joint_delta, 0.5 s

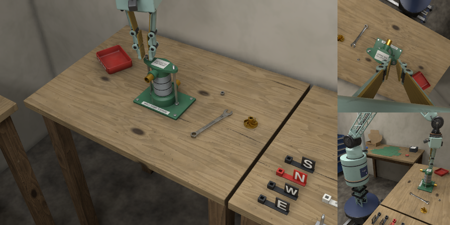R joints -4 39 91 0 49 -14, 860 62 187, 0 0 -100, -31 95 0, 22. Torso joints 145. Camera -50 -753 997, 58 48 -66, 58 -81 -8

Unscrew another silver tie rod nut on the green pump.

R500500500501500967500
